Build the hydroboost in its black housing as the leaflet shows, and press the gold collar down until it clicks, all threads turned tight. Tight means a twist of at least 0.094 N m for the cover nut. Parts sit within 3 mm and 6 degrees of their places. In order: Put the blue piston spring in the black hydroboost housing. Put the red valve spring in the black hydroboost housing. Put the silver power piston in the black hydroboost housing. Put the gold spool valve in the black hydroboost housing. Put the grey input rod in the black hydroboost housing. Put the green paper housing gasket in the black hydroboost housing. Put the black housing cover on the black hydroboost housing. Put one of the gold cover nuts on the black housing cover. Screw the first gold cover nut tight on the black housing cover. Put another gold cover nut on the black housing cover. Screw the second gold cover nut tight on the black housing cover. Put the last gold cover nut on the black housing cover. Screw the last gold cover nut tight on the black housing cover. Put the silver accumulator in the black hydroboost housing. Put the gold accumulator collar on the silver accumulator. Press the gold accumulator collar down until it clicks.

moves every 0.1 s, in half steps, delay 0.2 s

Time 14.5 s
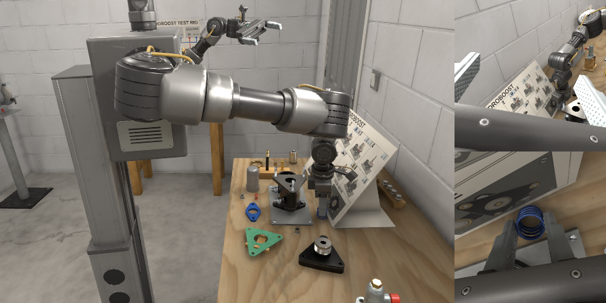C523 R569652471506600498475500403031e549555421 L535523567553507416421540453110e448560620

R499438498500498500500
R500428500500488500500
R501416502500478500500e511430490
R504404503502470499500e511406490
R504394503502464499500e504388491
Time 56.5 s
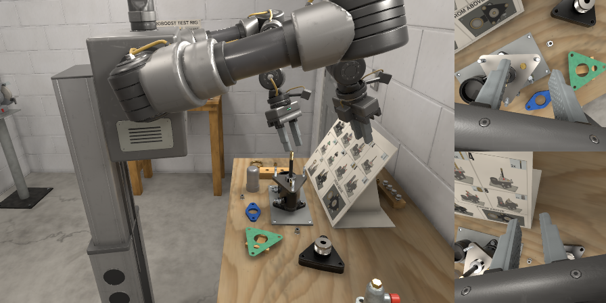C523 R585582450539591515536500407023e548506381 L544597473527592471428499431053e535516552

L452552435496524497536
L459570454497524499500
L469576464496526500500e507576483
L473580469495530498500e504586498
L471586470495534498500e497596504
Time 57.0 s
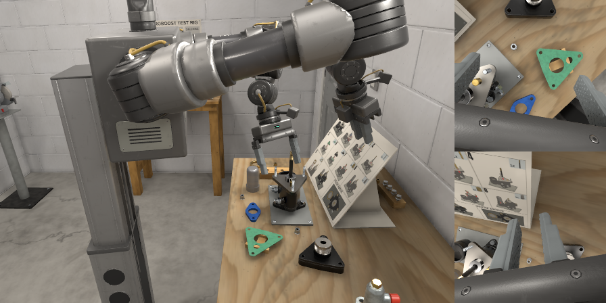C523 R585582450539591516536500407023e548506381 L532606456521590463413500451110e538524537

L468592467495536498500e492600502
L467598465493536499500e487598502
L469600464493534499500e483594497
L471598470495530498500e479590493
L477578476496524497500
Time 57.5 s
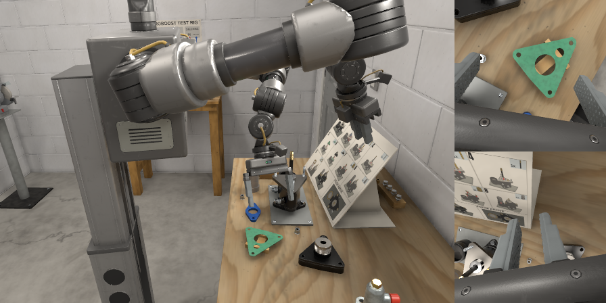C523 R585582450539591516536500407023e548506381 L524630447508588454402499480110e537548536

L482556482496518497500
L490528489497510499500
L496510497
hold
hold
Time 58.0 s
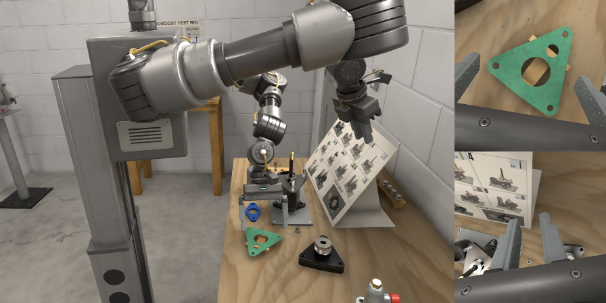C523 R585582450539591515536500407023e548506381 L520646442502587450400500497110e533564534

hold
hold
L499512503
L500526504
L501530502
L501524497
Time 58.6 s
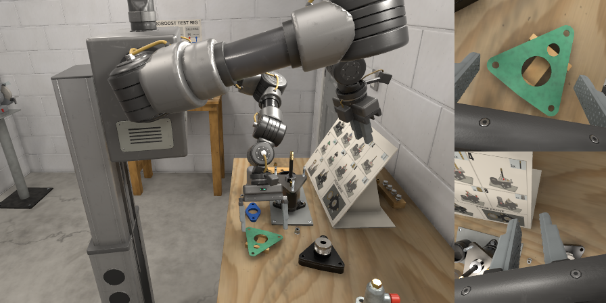C523 R585582450539591516536500407023e548506381 L520648443502587450400500497110e533565535

L499518494
L500514491
L499510494
hold
hold
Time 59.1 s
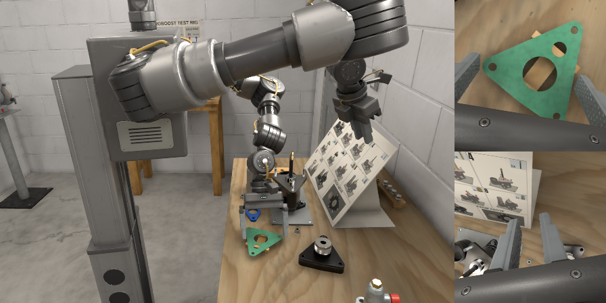C523 R585582450539591515536500407023e548506381 L520653441501587450400500496110e531569534

L501498502500500500492
hold
hold
hold
hold
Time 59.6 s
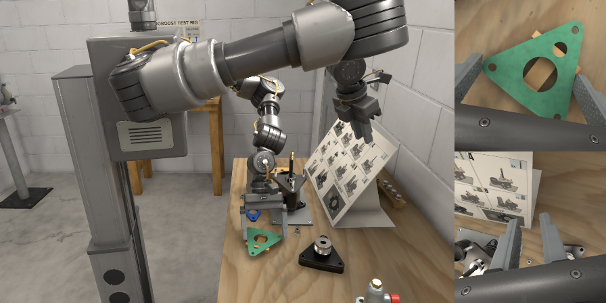C523 R585582450539591515536500407023e548506381 L520653442501587450400500497105e531570533

L500500500500500500496
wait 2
L500480500
L502458504
L506438513500494500500
L511426521502490499500
L517414529503486501500
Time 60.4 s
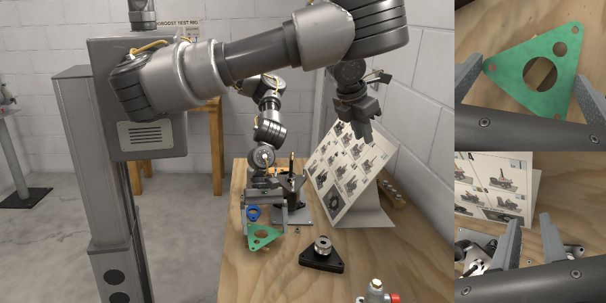C523 R585582450539591516536500407023e548506381 L520648442502587450400500496105e532567534

L520404535503484501500
L522402538504484500500e518404518
L521402537504484500500
L522400538505480502500
L522402543504480503500
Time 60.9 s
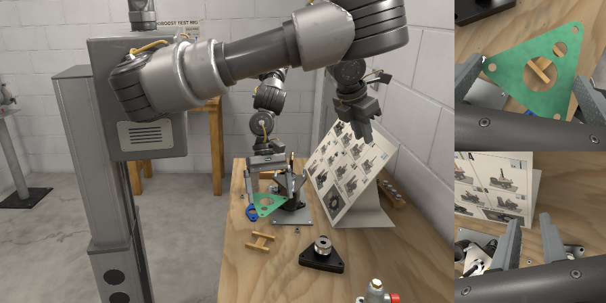C523 R585582450539591515536500407023e548506381 L525624451509588453402500482105e537548540

L526408552500488500500
L532422560496494497500
L547446571496494497500
L561470577497492499500
L555488573497488499500e469492581
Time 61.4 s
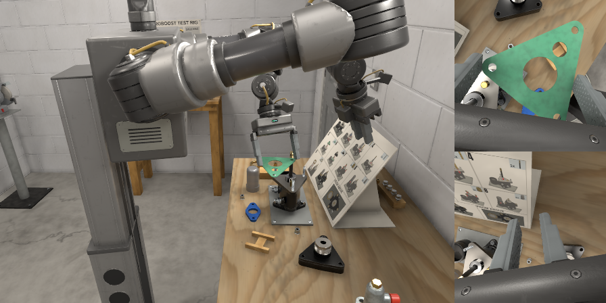C523 R585582450539591516536500407023e548506381 L533601463515588454404501471105e536526551

L538496557496486500500
L520502535497490499500
L508506516
L503510505500498500500
L500510500
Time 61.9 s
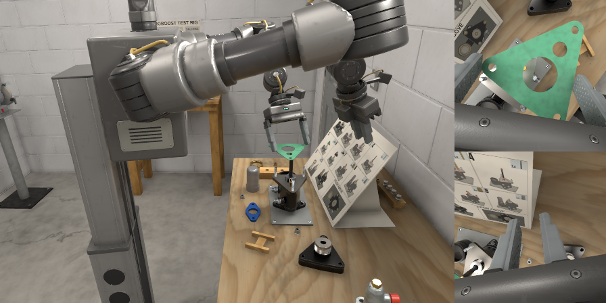C523 R585582450539591515536500407023e548506381 L543598478519586454407500462105e530524570

L500506500
hold
hold
hold
L511502521
L522510540503500501500
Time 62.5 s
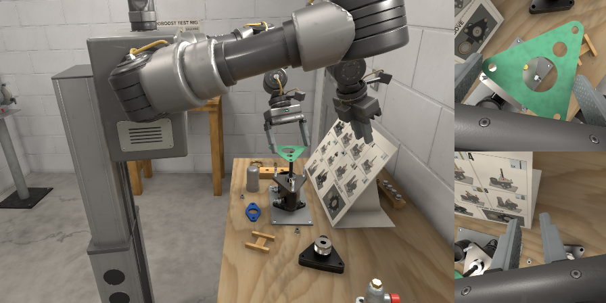C523 R585582450539591515536500407023e548506381 L544600479519587454408500461105e529526571

L523530542
L515552530
L505566515
L502568504
L500560500
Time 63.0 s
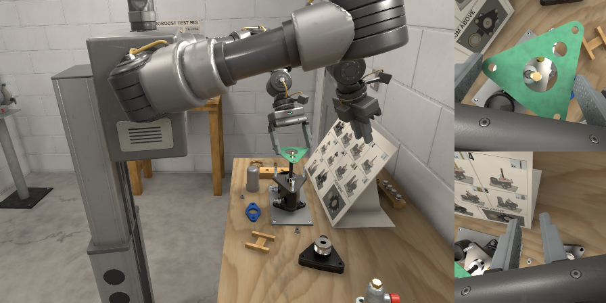C523 R585582450539591515536500407023e548506381 L548606486519587455408500462105e527531576

L499548498
L498532501
L498518501
L500512500
L500510500
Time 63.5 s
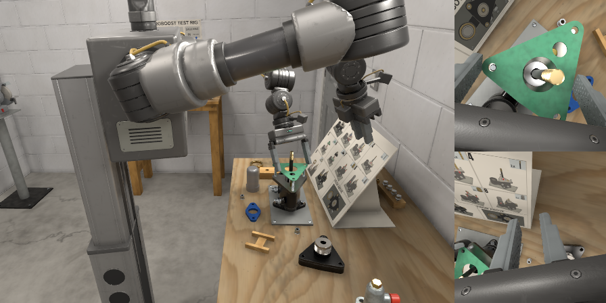C523 R585582450539591516536500407023e548506381 L548620486519587455408500462105e526542577

L500506500
hold
hold
hold
L498516501e500508496
L499530498e500516496
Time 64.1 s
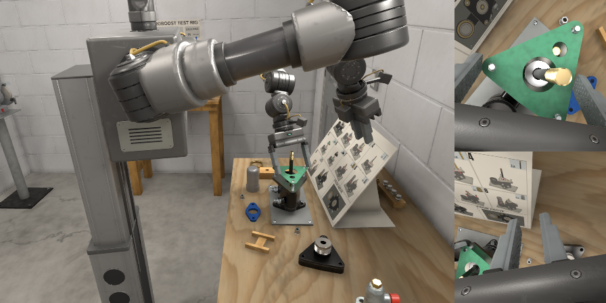C523 R585582450539591515536500407023e548506381 L548622487519587455408500461105e526544577

L500532500
L500522500
L498512501
hold
L500500500
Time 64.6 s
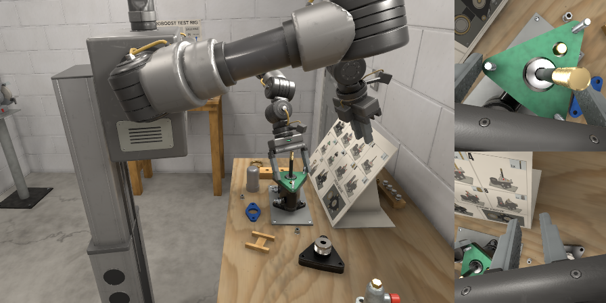C523 R585582450539591515536500407023e548506381 L548628486519587455408500461105e525547576

hold
L500500500500500500510
hold
hold
hold
hold
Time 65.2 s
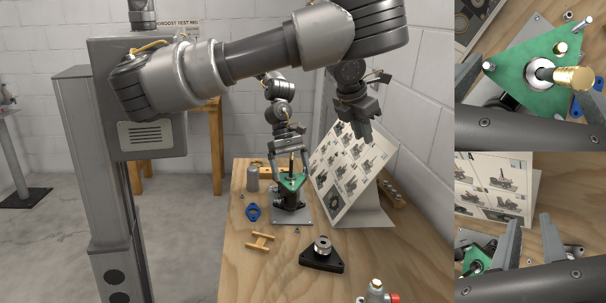C523 R585582450539591515536500407023e548506381 L548629486519587455408500461110e525548576

hold
R494516492500516500500e499490512 L500474500
R485534483500536500500e500486527 L501450502
R477548476500550500500e501484542 L502440517500496500500
R470554472501560502513e503488555 L503448537501492502500
R467558470499564503500e503490564 L507466559501480502500
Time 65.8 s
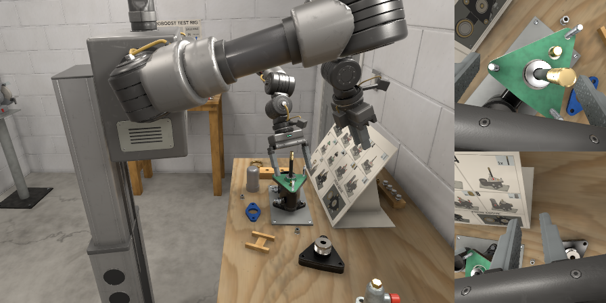C523 R583587448541591509521500402023e548505384 L548622487519587455408500461110e526544577

R467562470499564503534e504502565 L510486578503470501500
R466566468498564501500e506518562 L512498595504464503500
R466564468500564500517e505520560 L514500605504464503500
R466562468501566502500e505524551 L514502609504464503500
R466562468501566502500 L513502610504462503500
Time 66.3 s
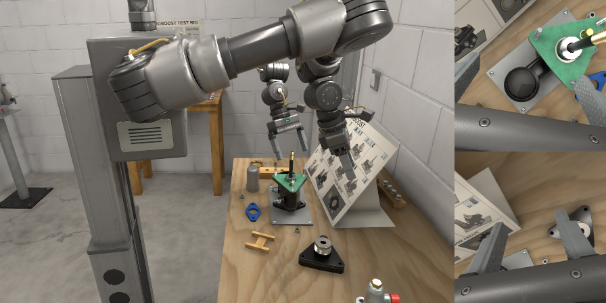C523 R575603440538591486465500406064e550504399 L551616506528588462419500441110e519537588

R463564467501566502500e507544537 L513500610504462503500
R463564467501564502500e504536534 L514500609504464503500
R462562470501564502500 L514500607504464503500
R463562471501564502500 L510500600502466504500
R464560473500564500500 L509500580501472502500
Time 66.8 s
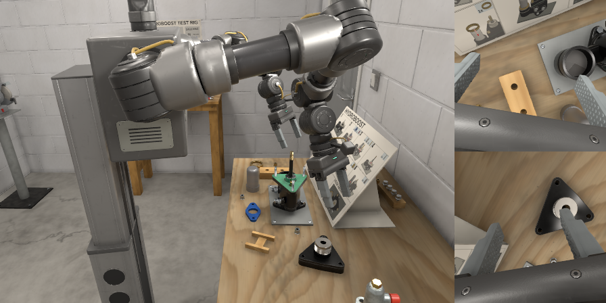C523 R565619431523592468418500442066e551513410 L555616535536590475443500418110e504535603

R467556474500562500500 L506500557501480502500
R471548479501552502500 L504500530503488501500e492492506
R478536482501538502500 Le502492499
R488520490500520500500 L500500500
R496506497
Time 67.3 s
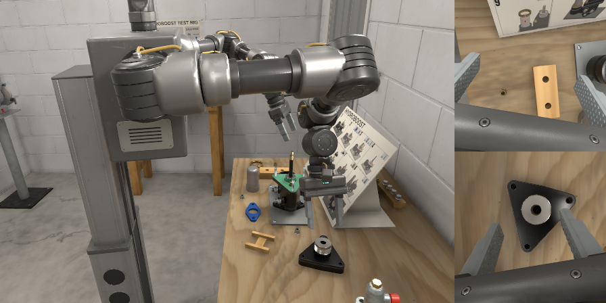C523 R557634425503592461400500491066e553528409 L557616551539591483460500408110e496534609

hold
hold
hold
hold
L501500497
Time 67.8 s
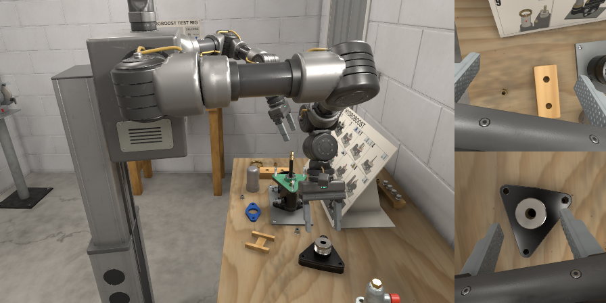C523 R556635425501592461400500497066e553531408 L557617551539591483460500408110e496534609

L501500497
hold
hold
R499520498500498500500
R500540496502496499500
